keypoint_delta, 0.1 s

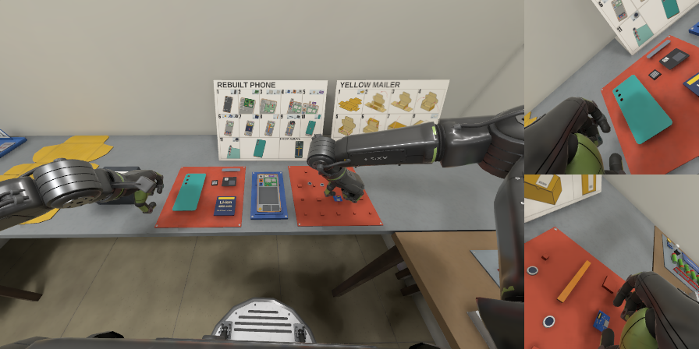R 254 463 343, 3 100 0, 100 -3 2, 20, tips 17 23 106, 17 71 107, 7 44 74, -10 40 66, -21 39 59. L -298 412 290, 0 100 0, 1 0 -100, 18, tips 17 -24 107, 17 -70 107, 7 -43 74, -10 -41 66, -21 -39 60. Base. Camera 488, 0 73 69, 100 0 0

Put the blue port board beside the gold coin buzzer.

R501516501494499499503500499t500500500m500500500r500500500l500500499 L500500500500500496500500505t500500500i500500500m500500500r500500500l500500500 B500500500
